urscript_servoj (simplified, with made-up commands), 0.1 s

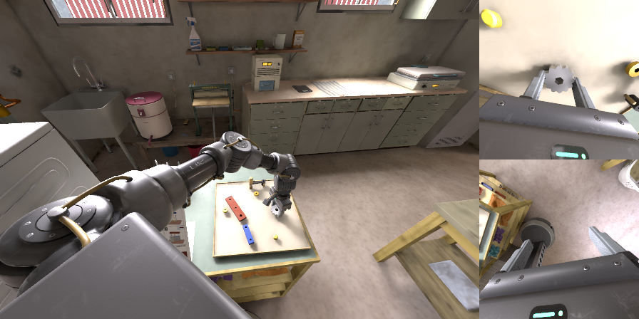R joints -27 134 18 109 -61 31 135, 450 -468 1202, 0 0 -100, 0 -100 0, 110. L joints 76 10 -111 59 -62 -1 108, 586 154 830, 1 0 -100, 56 83 1, 52. Torso joints 844. Base. Head 35 41. Camera 119 48 1547, 61 43 -66, 57 -82 0
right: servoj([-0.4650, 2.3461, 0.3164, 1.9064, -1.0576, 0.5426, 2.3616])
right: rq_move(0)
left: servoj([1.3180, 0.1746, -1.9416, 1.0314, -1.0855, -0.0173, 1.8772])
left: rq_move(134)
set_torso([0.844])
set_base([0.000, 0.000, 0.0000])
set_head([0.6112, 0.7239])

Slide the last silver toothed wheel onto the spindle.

right: servoj([-0.4610, 2.3484, 0.3181, 1.9088, -1.0598, 0.5451, 2.3643])
left: servoj([1.3740, 0.2459, -1.9525, 1.1602, -1.1026, -0.0127, 1.9077])
left: rq_move(157)
set_torso([0.843])
set_base([0.000, 0.000, -0.0002])
